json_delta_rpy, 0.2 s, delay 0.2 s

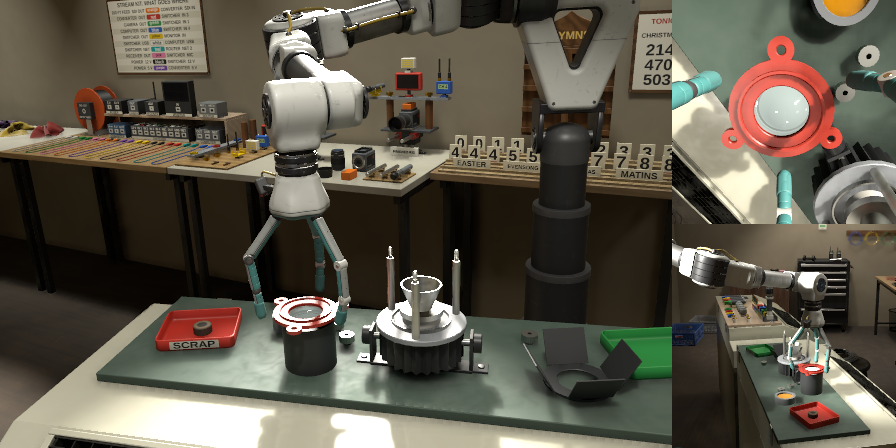R 547 -493 955, 0 0 -100, -37 93 0, 122, tips 0 -67 199, 58 33 199, -58 34 200. Base. Camera 1385 -335 1364, -94 -12 -32, -11 99 -5

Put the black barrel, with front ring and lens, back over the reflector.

{"arm": {"position": {"x": -0.7, "y": 0.0, "z": -18.8}}}
